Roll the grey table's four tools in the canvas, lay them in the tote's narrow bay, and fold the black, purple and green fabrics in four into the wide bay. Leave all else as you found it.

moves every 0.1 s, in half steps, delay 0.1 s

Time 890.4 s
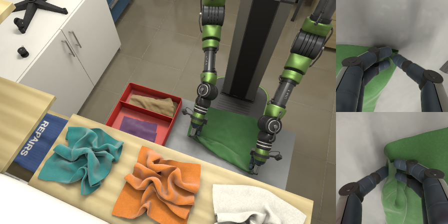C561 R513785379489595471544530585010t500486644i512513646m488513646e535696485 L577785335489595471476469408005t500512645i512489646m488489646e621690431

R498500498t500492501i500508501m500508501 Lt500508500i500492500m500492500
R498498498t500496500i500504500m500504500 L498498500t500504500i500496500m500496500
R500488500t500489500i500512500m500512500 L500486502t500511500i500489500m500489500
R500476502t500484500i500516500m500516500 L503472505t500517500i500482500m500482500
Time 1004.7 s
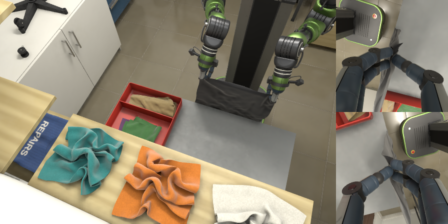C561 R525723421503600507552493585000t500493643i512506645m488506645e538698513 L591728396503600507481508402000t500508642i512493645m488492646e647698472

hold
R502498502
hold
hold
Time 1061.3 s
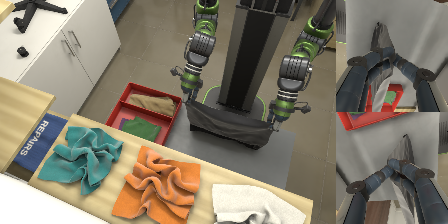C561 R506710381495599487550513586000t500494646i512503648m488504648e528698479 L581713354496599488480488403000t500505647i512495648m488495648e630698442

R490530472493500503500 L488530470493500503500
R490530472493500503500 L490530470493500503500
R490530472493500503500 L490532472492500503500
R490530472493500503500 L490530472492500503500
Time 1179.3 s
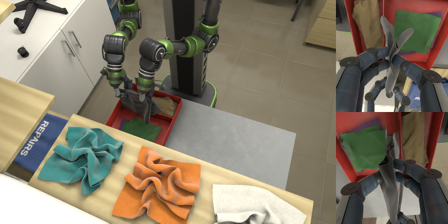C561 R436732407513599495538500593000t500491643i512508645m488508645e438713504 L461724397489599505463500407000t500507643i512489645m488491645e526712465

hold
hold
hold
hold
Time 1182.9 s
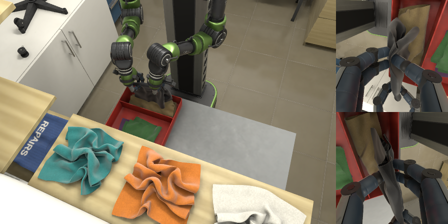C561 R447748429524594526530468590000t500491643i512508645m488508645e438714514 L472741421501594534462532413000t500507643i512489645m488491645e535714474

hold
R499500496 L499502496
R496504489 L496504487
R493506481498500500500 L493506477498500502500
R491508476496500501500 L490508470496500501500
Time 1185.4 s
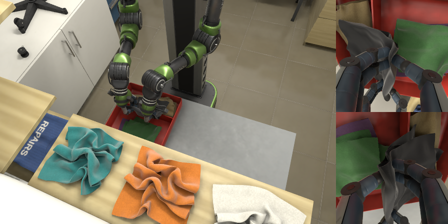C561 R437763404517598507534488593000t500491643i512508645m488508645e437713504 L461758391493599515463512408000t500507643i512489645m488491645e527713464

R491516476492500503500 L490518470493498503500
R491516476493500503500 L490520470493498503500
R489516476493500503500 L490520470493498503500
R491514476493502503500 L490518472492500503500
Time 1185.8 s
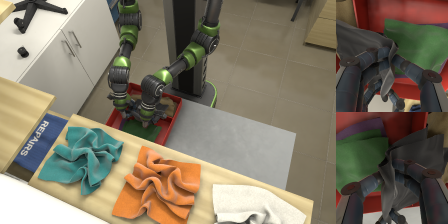C561 R435767400516599502535492593000t500491643i512508645m488508645e437713502 L459761386492599511463508407000t500507643i512489645m488491645e526712462

R493512479494502501500 L491514476493500503500
R496508485494502501500 L494510485
R497504493 L497504493498500502500
L498502498
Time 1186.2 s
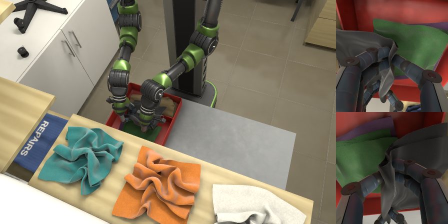C561 R434769396515599499536496593000t500491643i512508645m488508645e437712499 L458764381490599509463504407000t500507643i512489645m488491645e524711460

R500500502
hold
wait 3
R499500496 L498500498498498500500
R497500492498500502500 L497502492496498501500
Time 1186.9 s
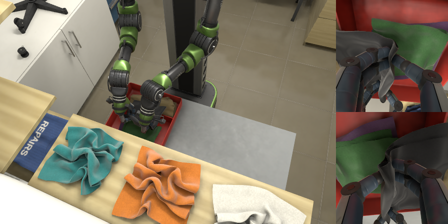C561 R434769396515599498536496593000t500491643i512508645m488508645e437712500 L457764381490599508463504407000t500507643i512489645m488491645e524711460

R494502483496500501500 L494504483
R493504479496500501500 L493506477496500501500
R493504477494500501500 L492508473494500501500
R494504475493500503500 L492508473493500503500
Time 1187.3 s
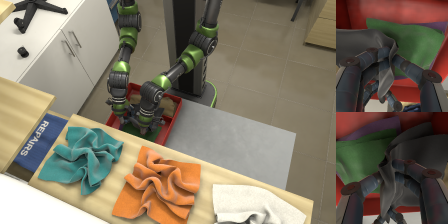C561 R433770393514599497536498593000t500491643i512508645m488508645e437712498 L456765378489599506464502407000t500507643i512489645m488491645e523711458

R493504477493502503500 L492508473493500503500
R491504476493502503500 L492508473493500503500
R491506476 L492508473493498503500
R492506475494500501500 L492510475493498503500
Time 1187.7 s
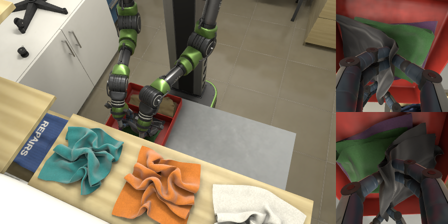C561 R431771388512599493536502593000t500491643i512508645m488508645e436711495 L455767373488599502464498407000t500507643i512489645m488491645e522710456

R492508475493500503500 L492510475493498503500
R493508477493500503500 L492512475494500501500
R493508479493502503500 L491514476494500501500
R493508479493502503500 L491516476493500503500
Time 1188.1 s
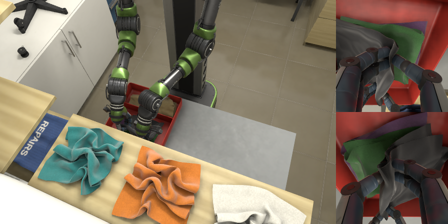C561 R430773383511599490537506593000t500491643i512508645m488508645e436710492 L453769368486599499465494407000t500507643i512489645m488491645e520709453

R491512478494502501500 L491516476493498503500
R491512478494500501500 L491516476493498503500
R493514479493500503500 L491518478492500503500
R493514481493500503500 L493520481
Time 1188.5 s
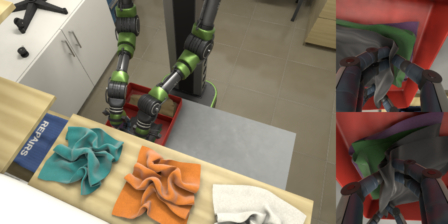C561 R428775379510599486537509592000t500491643i512508645m488508645e436709489 L451772363485599495465490407000t500507643i512489645m488491645e518707450

R494516483493502503500 L494522483493500503500
R494518485494502501500 L496522487494498501500
R496516489494500501500 L495520491494498501500
R497512493494500501500 L497514493
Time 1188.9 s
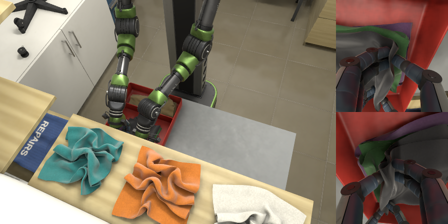C561 R427778375508598483538513592000t500491643i512508645m488508645e435708486 L450776360484598491466486407000t500507643i512489645m488491645e516706448

R498506498 L499508496498500502500
hold
hold
hold
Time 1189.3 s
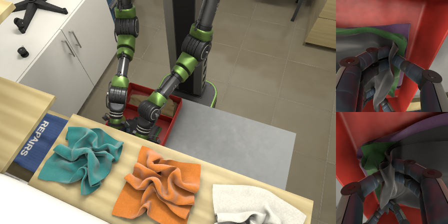C561 R426780374508598480538515591000t500491643i512508645m488508645e435708486 L449779358483598490466485407000t500507643i512489645m488491645e516706447

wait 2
R500504500506500499500t500504499i500496499m500497499 L500502500t500496499m500504499
R500506498510498498500t500499500i500501500m500501500 L500506500t500502501i500501500m500499500
R497506493513498496500t500492502i500507501m500508501 L500506500498500500500t500508502i500496501m500494501
R495502493513498496500 L500504502496500501500t500509502i500495501m500494501
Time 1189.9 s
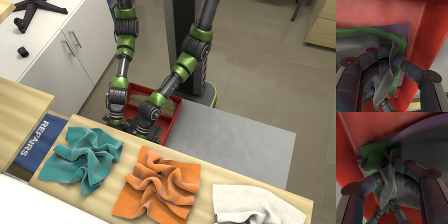C561 R426780374508598483537513592000t500491644i512508646m488508645e435707484 L449779358483598490466484407000t500507644i512489646m488491646e515705447

R495498491t500488502i500512501m500512501 L502500502493500503500t500512502i500492501m500491501
R494492489507500497500t500495501i500506501m500505501 L501496504492498503500t500506501i500496501m500496501
R494488489t500493500i500507500m500507500 L501492504492498503500t500507500i500493500m500493500
R492480485t500497500m500504500 L501488506492498503500t500503500i500496500m500496500
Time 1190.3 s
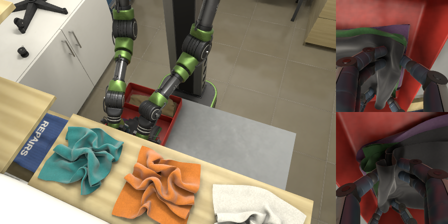C561 R425781372511599489537506593020t500480646i512518647m488518646e434705479 L449780358482597487467481408018t500518646i512483647m488483647e516706448

R494476485t500496500i500504500m500504500 L501482504493500503500t500505500i500495500m500495500
R494472485496500501500t500497500i500504500m500503500 L503474505
R494464489493500503500 L501464504t500503500i500497500m500497500
R495458493491500505500t500496500i500504500m500504500 L503458507502500498500t500503500i500496500m500496500
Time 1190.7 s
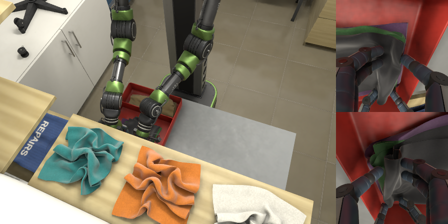C561 R424777369511599489537506593029t500477646i512522647m488522646e433703476 L449777359480597483467477408028t500523646i512478647m488478647e518708451

R496456501491502505500t500495500i500505500m500505500 L505458509t500505500i500494500m500494500
R499458510i500504500 L506458511505500497500
R501454522497500504500 L513454518505500495500i500497500m500497500
R502444531497500504500 L517446525507500493500
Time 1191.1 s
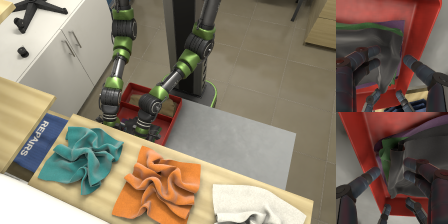C561 R423770369508598485537511592038t500472646i512527647m488527647e434705479 L450770360481597484467478408038t500528646i512473647m488473647e519708453

R502444543501500504500 L524444532507502493500
R503444549503500505500 L527446538509502493500
R504448553506500503500 L530448541509502493500
R504452555508500503500 L530450541509500493500
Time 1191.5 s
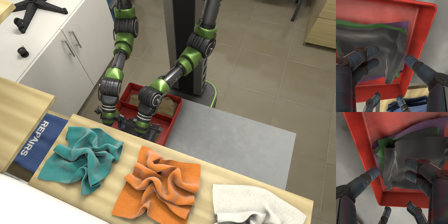C561 R423760375506599485537512592040t500471646i512528647m488528647e435708486 L454761365485598488466483408040t500529646i512472647m488472647e522710456

R504454555508500503500 L530452541509500493500
R504456555508498503500 L529454539509500493500
R503464547506498501500 L525462534509502495500
R503472535506500501500 L518470527507502495500
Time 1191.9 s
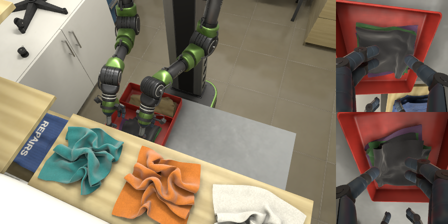C561 R424752385504599489537509593040t500471646i512528647m488528647e436711493 L459752372489599493465490407040t500529646i512472647m488472647e525711459

R503484521 L512484516
R503492508502500500500 L505492507
hold
R500498502
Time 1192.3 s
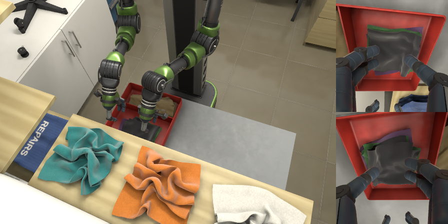C561 R424749389504600491537507593040t500471646i512528647m488528647e436711495 L462749375491600496464493407040t500529646i512472647m488472647e525712460

hold
R500500502
R500510498502500498500
R501520494504500499500
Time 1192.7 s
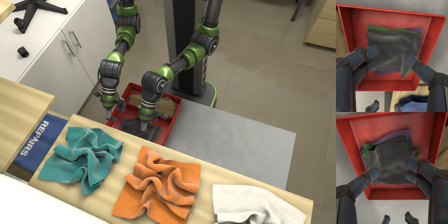C561 R424749389504600491536507593040t500471646i512528647m488528647e436711495 L462749375491600496464493407040t500529646i512472647m488472647e525712460

R502534486508500497500
R503546482510500498500
R505554481511498496500
R503554480511498496500
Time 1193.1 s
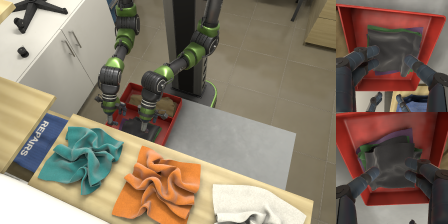C561 R424756387506600497536501593040t500471646i512528647m488528647e435710492 L462749375491600496464493407040t500529646i512472647m488472647e525711460

R503554482511498496500
R503552482511500496500
R504544486508500497500
R501532490507500497500
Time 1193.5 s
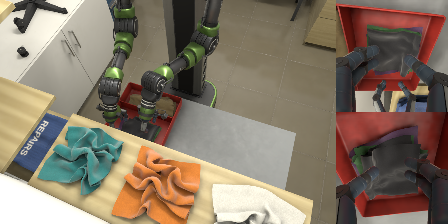C561 R425766383509600504536493593040t500471646i512528647m488528647e435708485 L462749375491600496464493407040t500529646i512472647m488472647e525712460

R501520492
R499514496502500498500
R499514496504500499500
R497516493504500499500
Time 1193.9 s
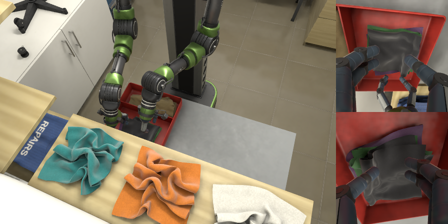C561 R425770382510599506535490593040t500471646i512528647m488528646e434706481 L462749375491600496464493407040t500529646i512472647m488472647e525712460

R497520493504500499500
R497520493504500499500
R497518492504500499500
R497518492504498499500
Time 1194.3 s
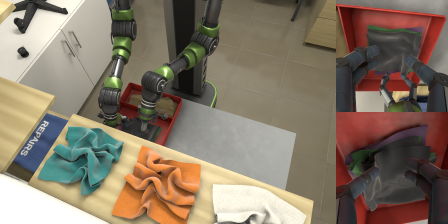C561 R424773380511599510535487593040t500471646i512528647m488528647e433704477 L462749375491600496464493407040t500529646i512472647m488472647e525712460

R497518492
R497518492502500498500
R497520493
R497518492
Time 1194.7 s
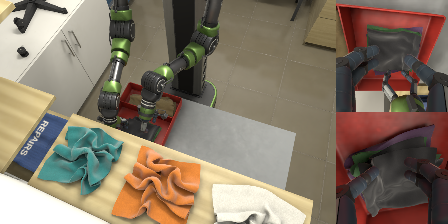C561 R424777378512599512535485593040t500471646i512528647m488528647e433702473 L462749375491600496464493407040t500529646i512472647m488472647e525712460

R497520493
R499518494
R499516496
R498512498
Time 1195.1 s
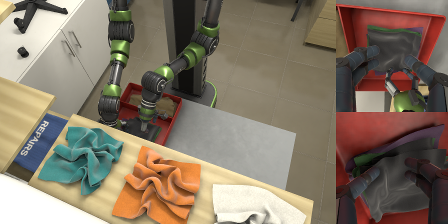C561 R423781377512598512535484592040t500471646i512528647m488528647e432700470 L462749375491600496464493407040t500529646i512472647m488472647e525712460

hold
hold
hold
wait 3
R502488502
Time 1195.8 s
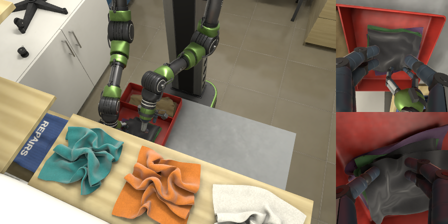C561 R423782376512599512535485592040t500471646i512528647m488528646e432699469 L462749375491600496464493407040t500529646i512472647m488472647e525712460

R502476502
R502460502498500502500
R501450504496500501500
R501442508493500503500
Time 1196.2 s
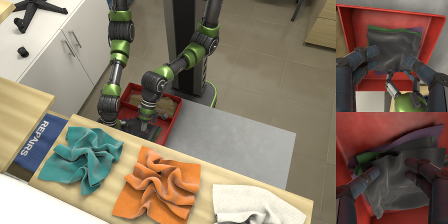C561 R423778376512599511535485593040t500471646i512528647m488528646e432700470 L462749375491600496464493407040t500529646i512472647m488472647e525712460

R500440512493500503500
R501444518492500503500
R501446522492500503500
R502448527489500504500
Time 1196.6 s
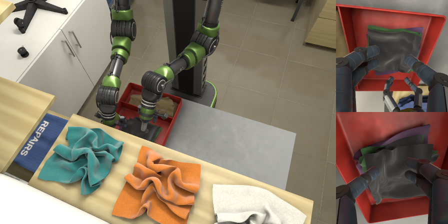C561 R423767378510599506535491593040t500471646i512528647m488528647e433704476 L462749375491600496464493407040t500529646i512472647m488472647e525712460

R502446529489502504500
R502448531487502504500
R502448531487502504500
R502448531489500504500
